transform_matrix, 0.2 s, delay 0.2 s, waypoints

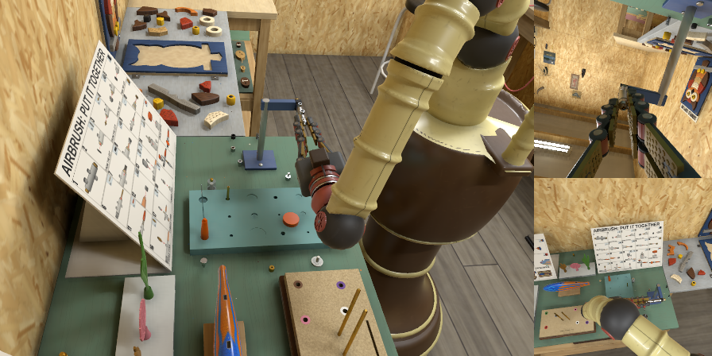R 431 120 170, 6 -100 0, 96 6 -28, 12. Base. Camera 634 854 713, -13 -72 -68, -99 9 10
matrix: -0.279 0.959 0.059 0.431 -0.018 0.056 -0.998 0.120 -0.960 -0.279 0.002 0.170; gripper: 0.012
base: 0.000 0.000 0.000

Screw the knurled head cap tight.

matrix: 0.038 0.997 0.060 0.432 -0.002 0.061 -0.998 0.121 -0.999 0.038 0.004 0.170; gripper: 0.022
base: 0.000 -0.001 0.000
